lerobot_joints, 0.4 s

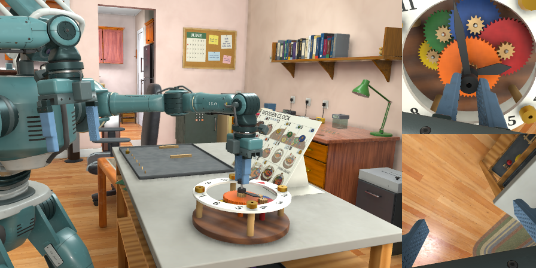R joints 140 51 -110 119 -60 91 -117, 363 -199 283, 12 0 -99, 0 100 0, 110. L joints 94 19 -90 50 -88 94 80, 616 178 133, 0 0 -100, 76 -65 0, 21. Torso joints 326. Base. Camera 845 -752 424, -35 92 -17, 93 36 3
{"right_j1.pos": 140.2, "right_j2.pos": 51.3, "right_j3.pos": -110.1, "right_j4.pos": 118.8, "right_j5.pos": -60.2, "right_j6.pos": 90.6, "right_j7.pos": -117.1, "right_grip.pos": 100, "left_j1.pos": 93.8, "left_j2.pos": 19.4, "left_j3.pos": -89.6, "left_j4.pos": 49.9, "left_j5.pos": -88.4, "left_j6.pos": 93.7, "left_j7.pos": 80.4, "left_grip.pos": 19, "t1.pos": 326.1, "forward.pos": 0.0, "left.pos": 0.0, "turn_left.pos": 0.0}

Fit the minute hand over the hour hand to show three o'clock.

{"right_j1.pos": 140.2, "right_j2.pos": 51.3, "right_j3.pos": -110.1, "right_j4.pos": 118.8, "right_j5.pos": -60.2, "right_j6.pos": 90.6, "right_j7.pos": -117.1, "right_grip.pos": 100, "left_j1.pos": 92.9, "left_j2.pos": 19.5, "left_j3.pos": -89.9, "left_j4.pos": 50.2, "left_j5.pos": -88.8, "left_j6.pos": 92.7, "left_j7.pos": 80.6, "left_grip.pos": 0, "t1.pos": 326.1, "forward.pos": 0.1, "left.pos": -0.1, "turn_left.pos": 0.0}
